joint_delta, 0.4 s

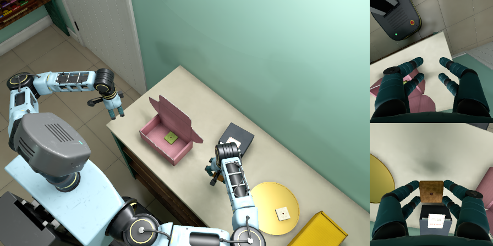R joints 84 63 -98 110 82 -78 -51, 441 -269 115, 1 -1 -100, -15 99 -1, 44, tips 18 -30 131, 19 30 131, -19 30 131, -19 -30 131. L joints 46 63 -52 126 74 -98 -65, 383 233 149, 0 -1 -100, 50 86 -1, 29, tips 19 22 131, 19 -23 131, -19 -23 131, -19 23 131. Torso joints 732. Base. Camera 54 -388 1270, 37 28 -89, 62 -79 1

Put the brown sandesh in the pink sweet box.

R498339499531489482750485t500502500i500495499m500496499r500504499 L500500500500500501499501t500500500i500500500m500501499r500500500
